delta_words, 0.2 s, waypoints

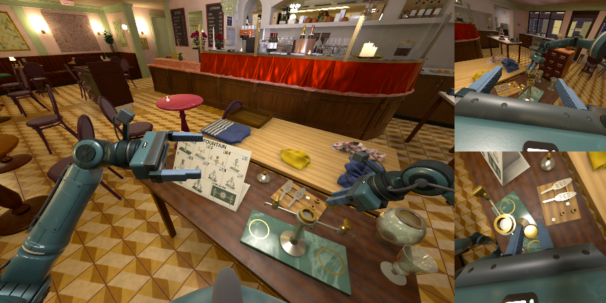R 333 404 306, -33 86 40, 76 0 65, 29. L -69 213 285, 99 7 9, 9 11 -99, 110. Base. Head 0 36. Camera 1438, 0 59 81, 100 0 0

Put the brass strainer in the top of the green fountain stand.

R left 36 up 4 near 27 ccw 6 close 29 L right 0 B500500500
